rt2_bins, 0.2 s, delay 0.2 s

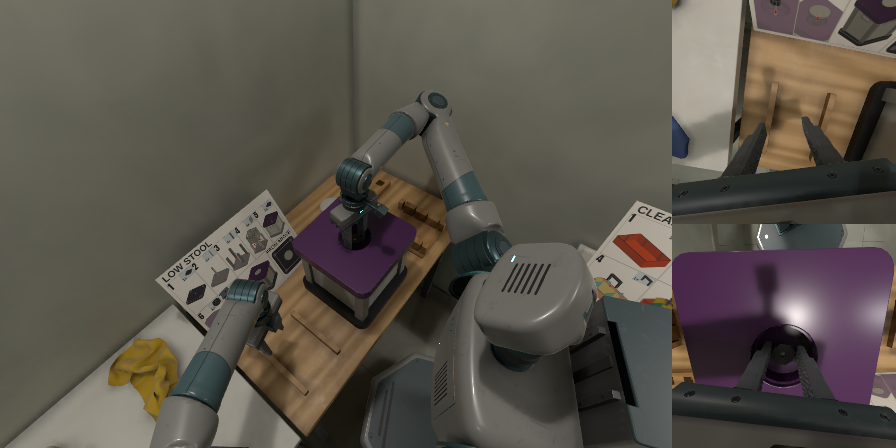R 396 -306 237, 0 0 -100, 55 84 0, 42. L 551 1 141, 0 0 -100, -7 -100 0, 60. Base. Camera 260 227 1018, 21 -58 -79, -96 -28 -5

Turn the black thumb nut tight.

0 128 129 128 128 128 209 171 128 128 128 128 128 128 135 128 128 128
